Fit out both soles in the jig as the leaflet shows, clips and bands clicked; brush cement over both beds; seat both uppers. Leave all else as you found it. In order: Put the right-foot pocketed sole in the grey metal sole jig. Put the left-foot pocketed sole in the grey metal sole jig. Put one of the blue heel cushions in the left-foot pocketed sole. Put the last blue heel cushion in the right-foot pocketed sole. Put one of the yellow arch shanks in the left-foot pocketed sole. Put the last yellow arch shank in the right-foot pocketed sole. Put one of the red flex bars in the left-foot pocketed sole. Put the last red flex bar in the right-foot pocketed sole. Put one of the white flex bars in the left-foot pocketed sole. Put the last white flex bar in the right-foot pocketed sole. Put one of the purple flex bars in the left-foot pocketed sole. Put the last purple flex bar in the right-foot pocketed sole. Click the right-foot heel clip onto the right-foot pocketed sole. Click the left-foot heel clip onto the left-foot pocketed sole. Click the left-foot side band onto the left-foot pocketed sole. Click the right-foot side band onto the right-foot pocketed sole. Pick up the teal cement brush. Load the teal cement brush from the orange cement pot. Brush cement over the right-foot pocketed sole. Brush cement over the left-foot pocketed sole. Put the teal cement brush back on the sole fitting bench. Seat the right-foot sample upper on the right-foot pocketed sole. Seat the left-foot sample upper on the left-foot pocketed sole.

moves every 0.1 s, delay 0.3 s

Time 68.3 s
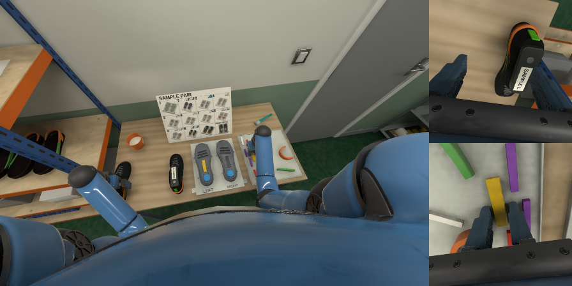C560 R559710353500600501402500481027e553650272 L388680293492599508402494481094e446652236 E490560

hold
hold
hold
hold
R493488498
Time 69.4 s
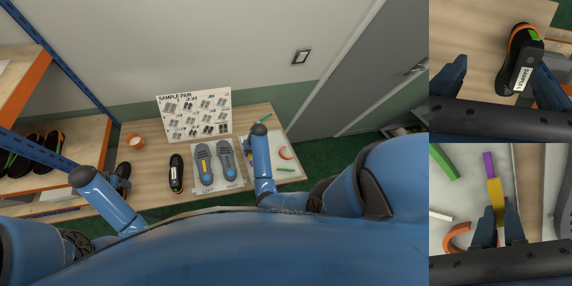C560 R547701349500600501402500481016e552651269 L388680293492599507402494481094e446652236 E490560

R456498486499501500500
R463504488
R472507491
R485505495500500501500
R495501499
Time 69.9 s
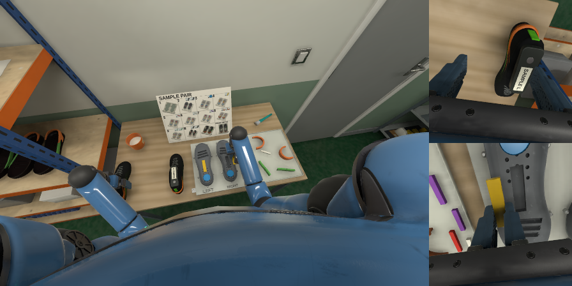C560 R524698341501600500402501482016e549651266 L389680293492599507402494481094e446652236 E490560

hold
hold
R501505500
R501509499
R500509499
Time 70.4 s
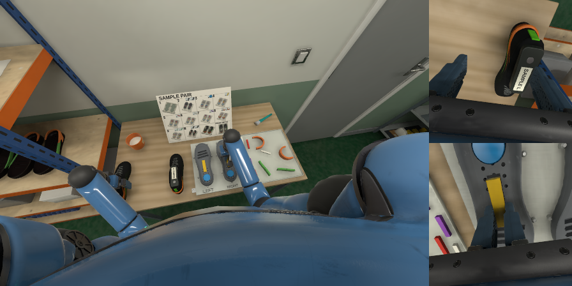C560 R520700340500600500402500482016e548651266 L388680293492599508402494481094e446652236 E490560

R500507500
R500504500500499501500
hold
hold
hold
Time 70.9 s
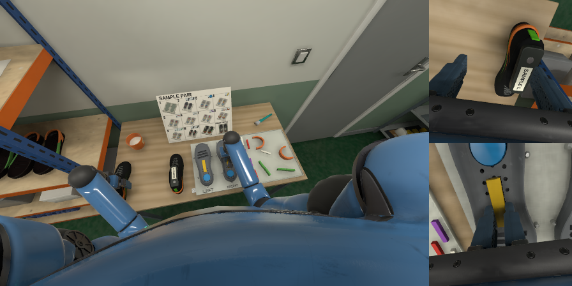C560 R520704339500600500402500481016e549651265 L389680293492599508402494481094e446652236 E490560

R500499500500500500514
R500500500500500500506
R500500500
hold
hold
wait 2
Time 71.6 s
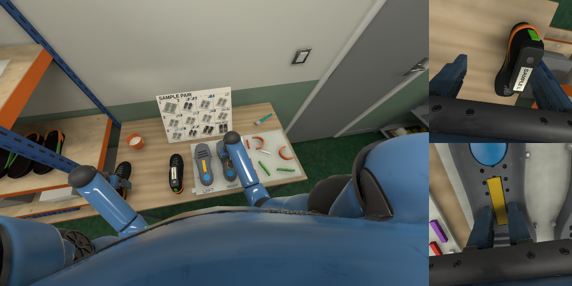C560 R520704339499600500402499481030e549651265 L389680293492599508402494481094e446652236 E490560

hold
R505495504500501500500
R513486511
R522484520500502500500
R531489528500503499500
R538495532500503499503
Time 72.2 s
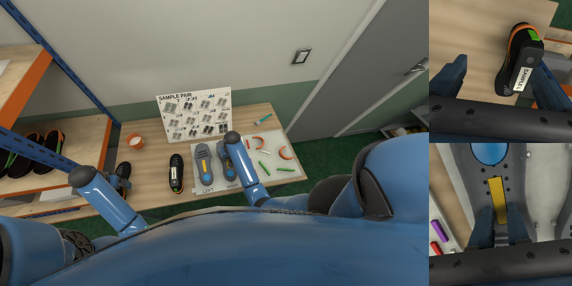C560 R522702341499600500402499482022e549651266 L389680293492599508402494481094e446652237 E490560

R539499533500504500500
R539502533500504500500
R538504533500503499495
R534507530501503499500
R527511523501503499500
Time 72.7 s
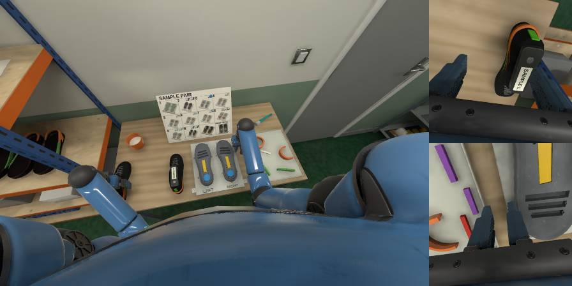C560 R540698357499600500401499488025e550648280 L388680292492599508402494481094e446652236 E490560

R517510515500502499505
R507505506
R501500501501500500500
hold
hold
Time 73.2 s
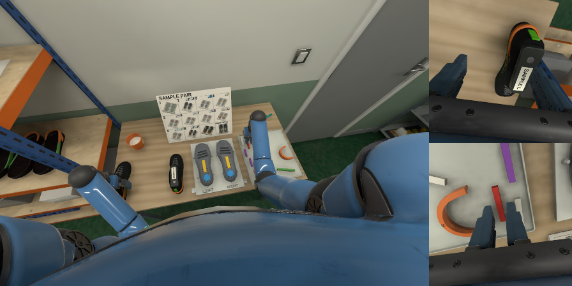C560 R554703370500600500400500492020e553645290 L388680292492599508402494481094e446652236 E490560

hold
hold
hold
hold
R499500500
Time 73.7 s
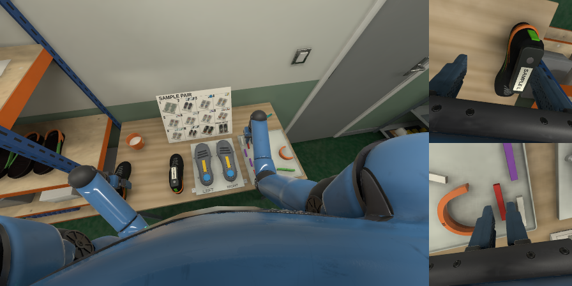C560 R555703370500600500400500492020e553645290 L388680293492599508402494481094e446652236 E490560

hold
hold
hold
R500509500500498500500
R500517500499497500500
R500517500499498500500
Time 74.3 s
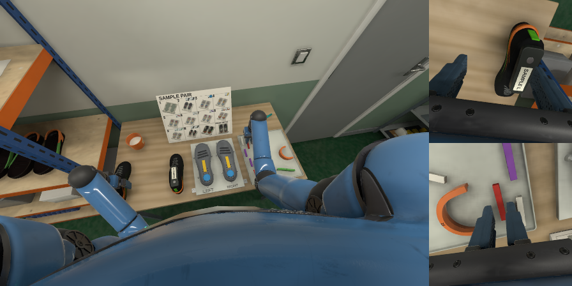C560 R554703370500600500400500492020e553645290 L389680293492599508402494481094e446652236 E490560

R500512500
R500506500
hold
R500500500
R500500500501499500480
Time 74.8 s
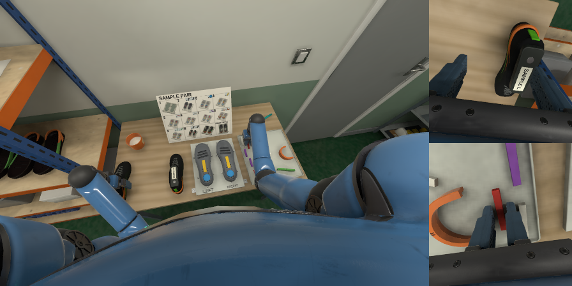C560 R554710370500600499401500489020e553645290 L388680292492599507402494481094e446652236 E490560

hold
R500500500500500500500
hold
hold
hold
hold
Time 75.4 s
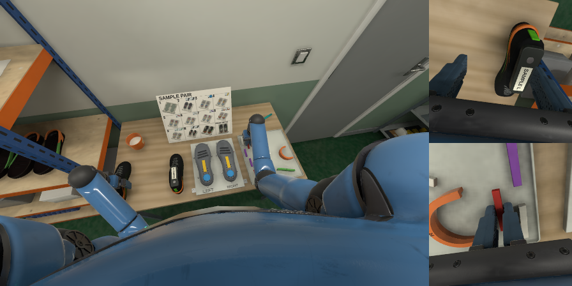C560 R554710370500600500401500489009e553645290 L388680293492599508402494481094e446652236 E490560

hold
R493488497500504500500
R485476494500509500500
R472476489500515500500
R461481486500521500500
R455485484499525500500
R454488484499526501500
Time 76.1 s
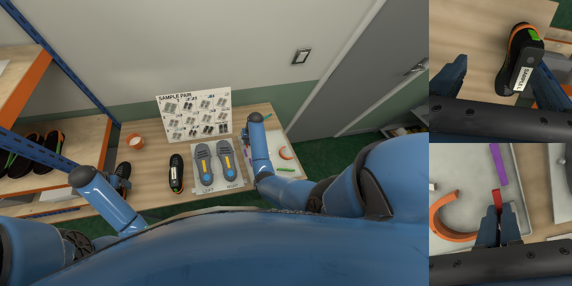C560 R547702367500600501400500502009e551646287 L388680292492599507402493481094e446652236 E490560

R454492484500526501500
R453495483500526501500
R453496483500526501500
R453496483500526500500
R453497483499526500500
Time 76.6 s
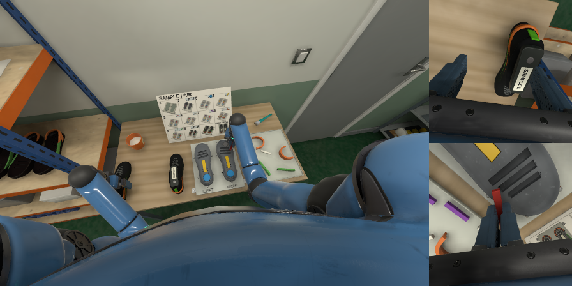C560 R522697358500600500413500549009e545647282 L389680292492599507402494481094e446652236 E490560

R453498483499526501500
R453501484500526501500
R455504484500525501500
R463508487500521501500
R474511491500515500500
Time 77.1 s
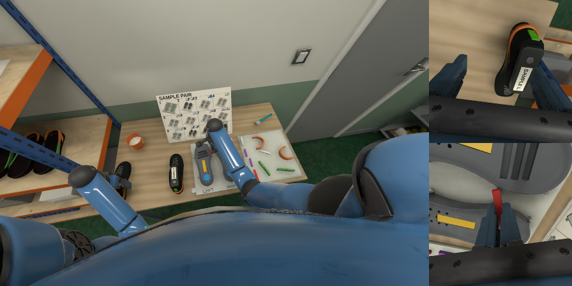C560 R496696349500600500447500585009e537647281 L389680293492599507402494481094e446652236 E490560

R487508495500508500500
R496502499
hold
hold
hold
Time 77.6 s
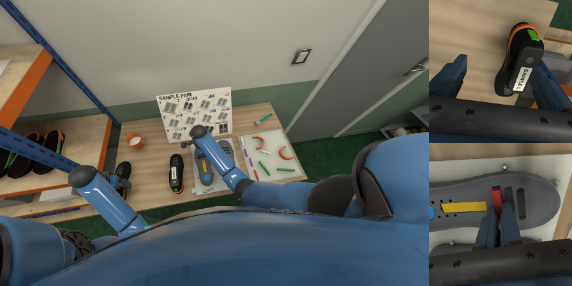C560 R484700344500600500469500595009e533646281 L389680293492599508402494481094e446652236 E490560

R501503499
R501506499
R501506499
R501505500
R500506500
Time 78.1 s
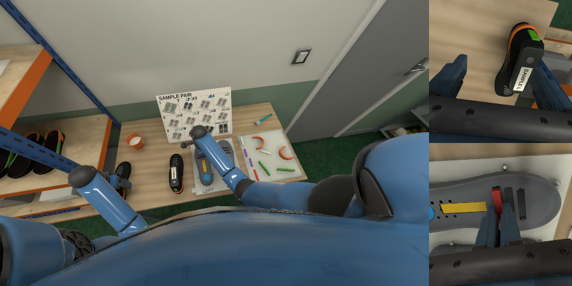C560 R484701344500600500468500595009e533646281 L389680293492599508402494481094e446652236 E490560

R500505500
R500503500
hold
hold
hold
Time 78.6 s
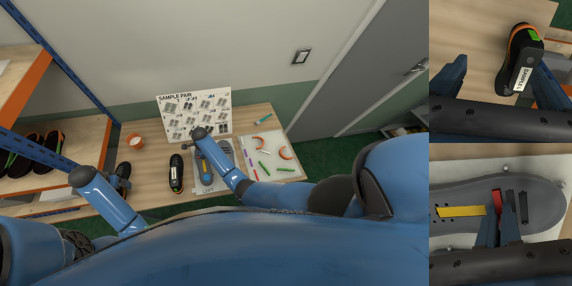C560 R484704344500600500468500595009e533646281 L388680293492599508402494481094e446652236 E490560

R500499500500500501514
R500499500500500501506
hold
hold
hold
hold
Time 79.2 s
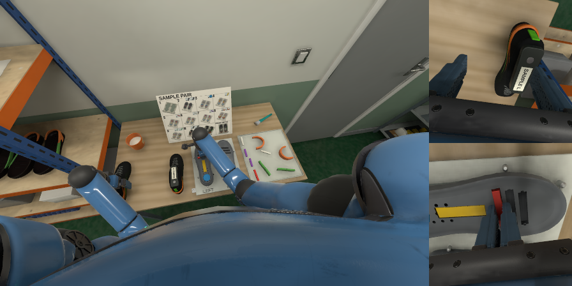C560 R484703344499600500468500595016e533646281 L388680293492599508402494481094e446652236 E490560

hold
hold
R506494498500497500505
R515484494500492500500
R528481490500485499500
R541486486500479499500
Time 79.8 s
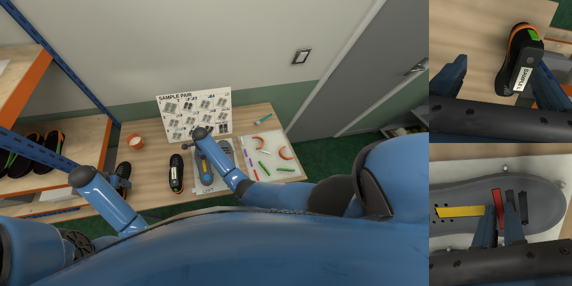C560 R485703344499600500468500595015e534646280 L389680293492599508402494481094e446652236 E490560

R548491483500475500500
R550494483500473500500
R550497483500473499500
R550499483500473499500
R551501483499473499500
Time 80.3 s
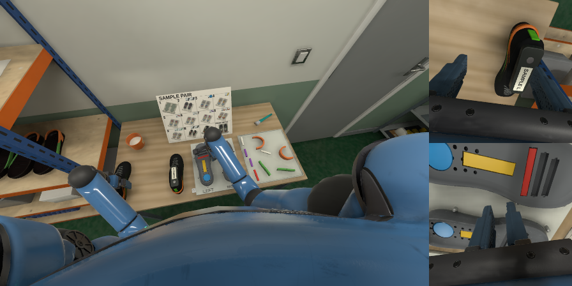C560 R504696338499600501436499577020e546651268 L388680293492599508402494481094e446652236 E490560

R551502482499473499500
R551503482500473499500
R550504483500473499500
R550506483500473499500
R550509483500473499500
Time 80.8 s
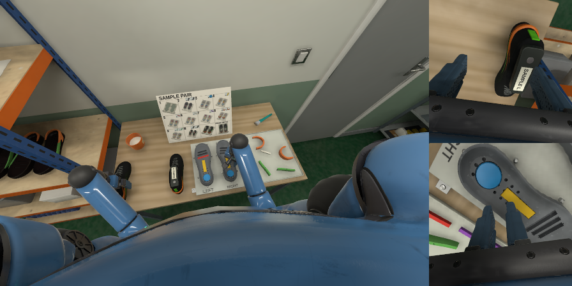C560 R532695328499600500407499536020e554651251 L389680293492599508402494481094e446652236 E490560

R544512485500476499500
R535515489500482499500
R522513493500489499500
R510506497500495499500
hold
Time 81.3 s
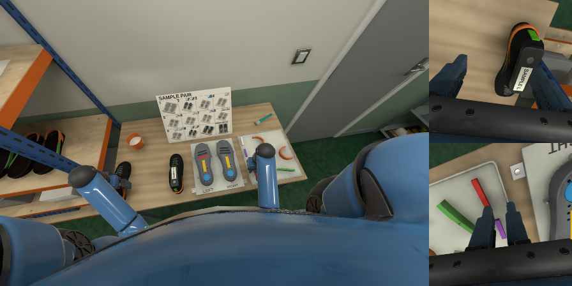C560 R557700320499600500401499489020e551650240 L388680293492599508402494481094e446652237 E490560

hold
hold
R499510500500498500500
R499518501500496500500
R499518501500496500500
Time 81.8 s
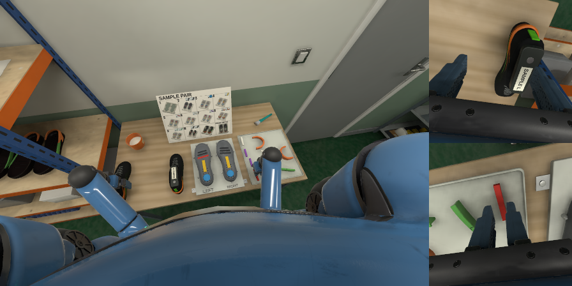C560 R561702319500600500402500482020e550650240 L389680293492599508402494481094e446652236 E490560

R500513501
R500507500
hold
hold
R500499500500500500480
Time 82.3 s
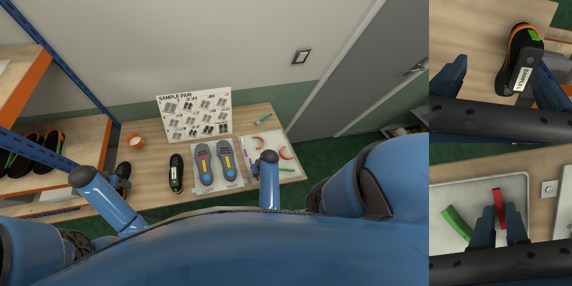C560 R561710319500600500403500477020e550650240 L388680292492599508402494481094e446652236 E490560

hold
hold
R500500500
hold
hold
hold
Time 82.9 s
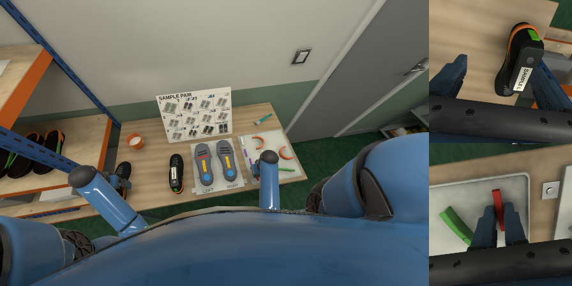C560 R561710319500600500403500477009e550650240 L388680293492599508402494481094e446652236 E490560

hold
R494487504500495500500
R486475510500488500500
R478477516500479500500
R471483522500473500500
R468487524500471500500
R467490524500470501500
